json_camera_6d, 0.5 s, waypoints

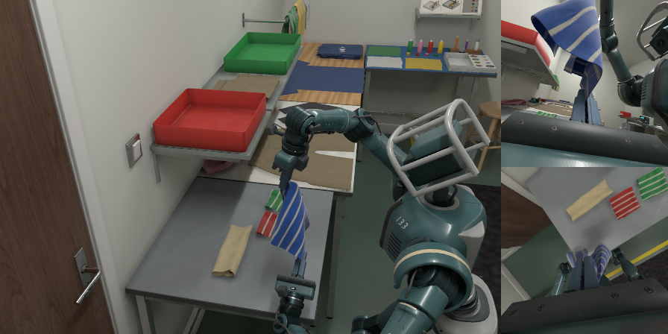R 94 48 1293, -15 79 60, 56 -43 71, 3. L 155 265 1381, 25 -88 41, 95 14 -29, 2. Base. Camera 1095, -3 -86 -51
{"right": {"position": [0.094, 0.048, 1.293], "rotation": [-0.816, -0.442, 0.372, 0.558, -0.432, 0.709], "gripper": 0.003}, "left": {"position": [0.155, 0.265, 1.381], "rotation": [-0.195, -0.462, -0.865, 0.948, 0.137, -0.287], "gripper": 0.002}, "base": [0.000, 0.000, 0.000]}

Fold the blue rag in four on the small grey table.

{"right": {"position": [0.094, 0.048, 1.294], "rotation": [-0.815, -0.443, 0.373, 0.559, -0.432, 0.708], "gripper": 0.001}, "left": {"position": [0.155, 0.265, 1.381], "rotation": [-0.195, -0.463, -0.865, 0.948, 0.135, -0.287], "gripper": 0.000}, "base": [0.000, 0.000, 0.000]}
